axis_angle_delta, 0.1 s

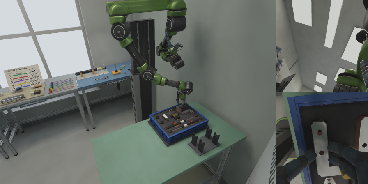R 240 220 94, 2 -1 -100, 99 11 2, 16, tips 0 -17 144, 12 16 146, -12 16 146. L 182 129 687, 37 -37 85, -92 -9 37, 126, tips 0 75 145, 12 -74 147, -12 -74 147. Base. Camera 1182 -465 930, -82 25 -51, 33 94 -7

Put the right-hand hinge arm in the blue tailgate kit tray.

right position: 0.0 -0.1 -0.7; rotation: -0.42 0.01 -0.91 0.5; gripper: 0.2; thumb: 0.0 1.4 -0.5; index: 0.0 -1.4 -0.5; middle: 0.0 -1.4 -0.5
left position: 0.0 0.0 0.0; rotation: 0.78 -0.59 -0.19 0.1
base: 0.0 0.0 0.0
